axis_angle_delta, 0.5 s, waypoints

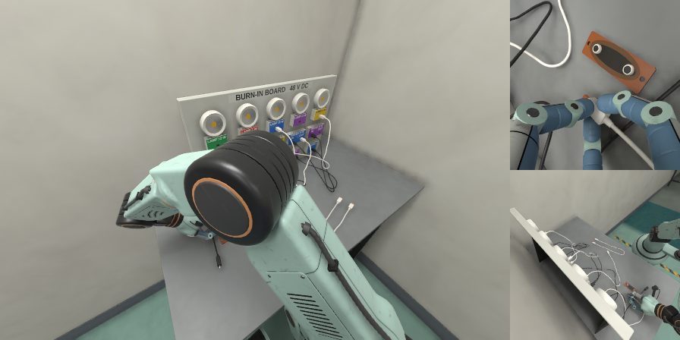R 435 98 830, 0 -68 -73, 1 73 -68, 8, tips 0 -10 143, 12 4 144, -13 4 144. Base. Head -31 39. Camera 74 165 1344, 66 -41 -63, -52 -85 0

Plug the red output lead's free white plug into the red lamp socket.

position: 0.0 -0.1 0.9; rotation: 0.22 -0.98 0.01 0.7; gripper: 0.0; thumb: 0.0 0.6 -0.3; index: -1.7 -0.5 -0.9; middle: 1.7 -0.6 -1.0
base: 0.0 0.0 0.0
head: 0.1 0.0
